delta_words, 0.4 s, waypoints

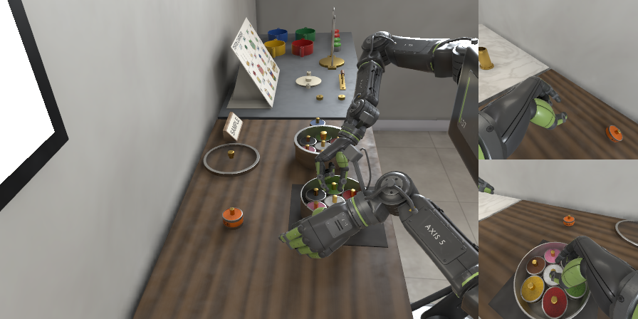R 200 698 909, 2 80 -60, -100 2 0, 10, tips 15 28 124, 15 64 125, 7 43 66, -10 40 59, -22 40 54. L 59 592 633, -54 64 54, 71 1 70, 13, tips 15 -27 124, 15 -66 125, 7 -44 74, -10 -40 66, -21 -39 60. Base. Camera 778, -4 54 84, 100 7 0

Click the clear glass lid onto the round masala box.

R left 41 up 23 away 58 tipnear 1 cw 7 tipleft 1 open 9t500495500i500507500m499500507r500500504l500500504 L right 0 open 1t500500500i500500500m500500500l500500500 B500500500
